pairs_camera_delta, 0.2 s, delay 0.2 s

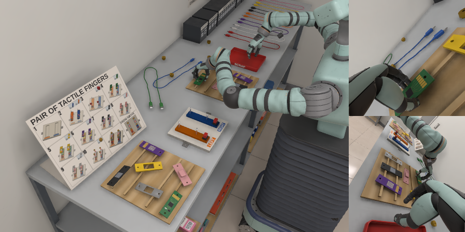R 412 -316 1674, -1 74 68, -87 33 -37, 16, tips 13 19 105, 13 59 105, 6 37 62. L 138 -195 1646, -3 73 69, 86 37 -35, 29, tips 13 -19 104, 18 -61 105, 3 -61 105. Base. Camera 1847, 1 -74 -68

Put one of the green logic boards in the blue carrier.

R: position x=+0 y=+0 z=+0 grip=-1 thumb thumb_x=+0 thumb_y=+0 thumb_z=+0 index index_x=+0 index_y=+0 index_z=+0 middle middle_x=+0 middle_y=+0 middle_z=+0 | L: position x=+0 y=-21 z=-19 grip=-15 thumb thumb_x=+1 thumb_y=-13 thumb_z=-3 index index_x=+0 index_y=+9 index_z=-2 middle middle_x=+0 middle_y=+5 middle_z=-1 | base forward=+0 left=+0 turn_left=+0.0
